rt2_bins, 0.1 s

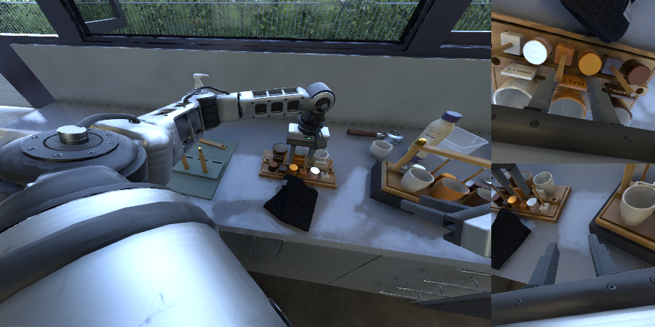R 502 -53 123, 40 71 -58, 87 -49 0, 41. L 499 233 58, 1 0 -100, -57 82 -1, 44. Base. Head 48 45. Camera 95 60 439, 48 52 -71, 74 -67 0

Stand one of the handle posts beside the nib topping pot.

0 128 128 128 128 128 128 160 127 128 137 128 128 128 153 128 128 128 128 128
